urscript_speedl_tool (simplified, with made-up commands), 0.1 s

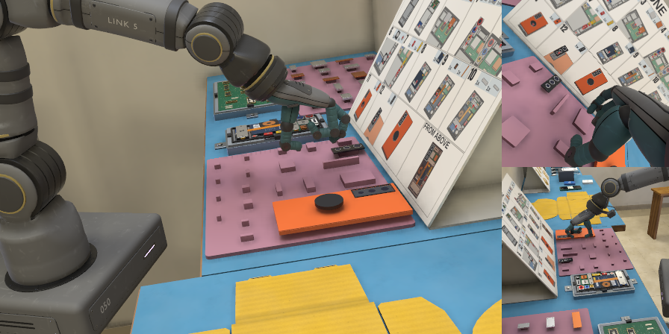R 52 297 733, 6 100 1, 100 -6 6, 25, tips 14 13 91, 14 65 91, 5 36 62. Base. Camera 352, -6 39 92, 99 14 0

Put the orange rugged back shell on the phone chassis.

speedl(in_tool([-0.224, -0.011, 0.000, 0.09, 0.02, -0.03]), a=5)
rq_move(178)
set_thumb([0.000, 0.000, 0.000])
set_index([0.000, 0.000, 0.000])
set_middle([0.000, 0.000, 0.000])
set_base([0.000, 0.000, 0.00])
